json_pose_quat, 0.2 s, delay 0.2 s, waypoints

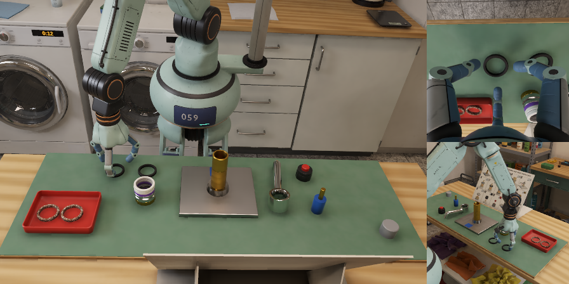R 365 -218 44, -1 0 -100, 51 86 0, 63, tips 0 -43 145, 33 19 140, -33 19 140. Base. Camera 1176 -7 764, -79 5 -62, 3 100 5
{"arm": {"position": [0.365, -0.218, 0.044], "rotation": [0.004, -0.266, -0.964, 0.000], "gripper": 0.063, "thumb": [0.000, -0.043, 0.145], "index": [0.033, 0.019, 0.140], "middle": [-0.033, 0.019, 0.140]}, "base": [0.000, 0.000, 0.000]}

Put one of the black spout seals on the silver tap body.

{"arm": {"position": [0.363, -0.216, 0.039], "rotation": [0.004, -0.258, -0.966, 0.000], "gripper": 0.054, "thumb": [0.000, -0.039, 0.146], "index": [0.026, 0.015, 0.137], "middle": [-0.026, 0.015, 0.137]}, "base": [0.000, 0.001, 0.000]}
